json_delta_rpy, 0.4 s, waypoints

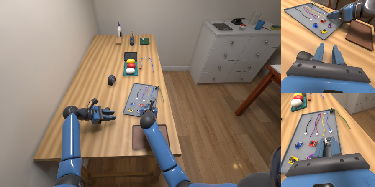R 637 -173 27, 82 -27 -51, -31 -95 0, 21. L 595 63 46, 15 -84 -52, -98 -18 0, 30. Camera 110 -15 707, 69 -13 -72, -18 -98 0

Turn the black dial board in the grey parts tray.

{"right": {"position": {"x": -6.3, "y": 9.9, "z": 17.7}, "rotation": {"roll": 0.2, "pitch": 1.1, "yaw": -25.8}, "grip": 0.00}, "left": {"position": {"x": 0.2, "y": 0.1, "z": -0.1}}}
